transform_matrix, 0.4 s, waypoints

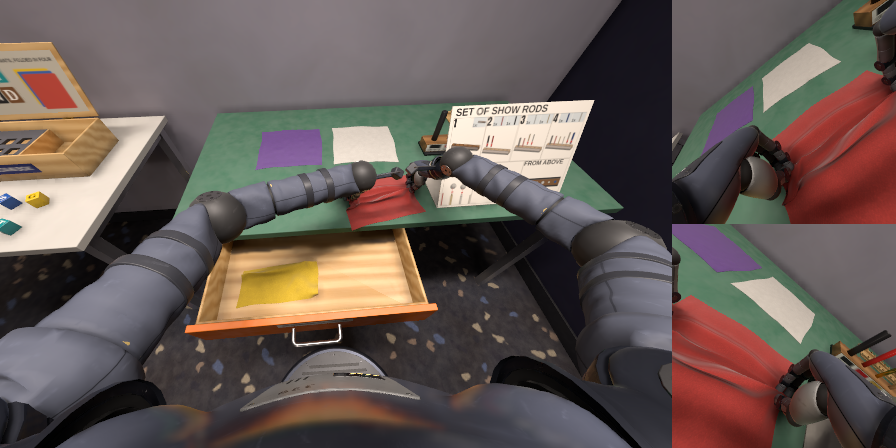R 657 -290 830, 2 3 -100, 99 11 2, 0, tips 16 40 123, 20 56 125, 4 54 124, -12 50 122, -27 52 109. L 623 -89 829, 2 -3 -100, -99 -14 -2, 0, tips 15 -47 120, 22 -52 125, 3 -56 125, -12 -49 122, -28 -52 109. Base. Head -3 54. Camera 124 -5 1381, 58 -3 -81, -5 -100 0
right matrix: -0.114 0.993 0.015 0.657 0.993 0.114 0.034 -0.290 0.032 0.019 -0.999 0.830; gripper: 0.000; thumb: 0.016 0.040 0.123; index: 0.020 0.056 0.125; middle: 0.004 0.054 0.124; ring: -0.012 0.050 0.122; little: -0.027 0.052 0.109
left matrix: 0.136 -0.990 0.020 0.623 -0.990 -0.137 -0.026 -0.089 0.028 -0.016 -0.999 0.829; gripper: 0.000; thumb: 0.015 -0.047 0.120; index: 0.022 -0.052 0.125; middle: 0.003 -0.056 0.125; ring: -0.012 -0.049 0.122; little: -0.028 -0.052 0.109
base: 0.000 0.000 0.000
head: -0.053 0.947

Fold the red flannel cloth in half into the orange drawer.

right matrix: -0.113 0.994 0.007 0.652 0.993 0.113 0.033 -0.287 0.032 0.011 -0.999 0.885; thumb: 0.019 0.066 0.111; index: 0.020 0.039 0.118; middle: 0.004 0.046 0.121; little: -0.027 0.051 0.109
left matrix: 0.128 -0.992 0.012 0.622 -0.991 -0.128 -0.026 -0.083 0.028 -0.008 -1.000 0.881; thumb: 0.018 -0.065 0.111; index: 0.020 -0.038 0.118; middle: 0.004 -0.046 0.121; little: -0.028 -0.051 0.109
